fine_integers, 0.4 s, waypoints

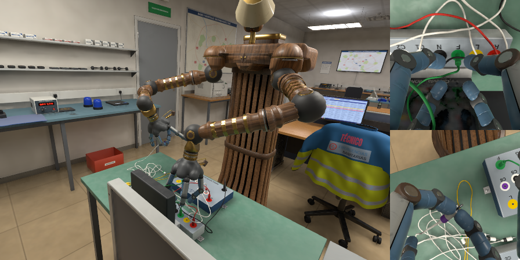R 501 -207 219, -51 9 -86, 78 47 -41, 4, tips 0 -11 162, 124 0 174, 0 12 162, -116 0 177. L 711 144 122, 18 0 -98, -69 71 -13, 44, tips 0 32 179, 32 0 179, 0 -32 179, -32 0 179. Base. Camera 1219 665 661, -70 -65 -30, -69 72 5
50074,-20743,21891,-13726,-22402,2647,361,0,-1105,16156,12402,2,17416,11,1216,16176,-11574,8,17681,71072,14389,12194,-11311,27447,-1069,4397,0,3190,17902,3242,-16,17865,-2,-3168,17876,-3184,-29,17853,0,0,0

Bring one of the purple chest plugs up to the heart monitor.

56650,-22427,28849,-15990,-17577,3549,0,0,293,14952,12916,2,17062,1,-965,14361,-11579,8,17676,70163,14103,14840,-11489,27871,-840,4398,0,3170,17895,3208,-11,17860,-1,-3222,17831,-3198,-40,17849,-1,-8,2
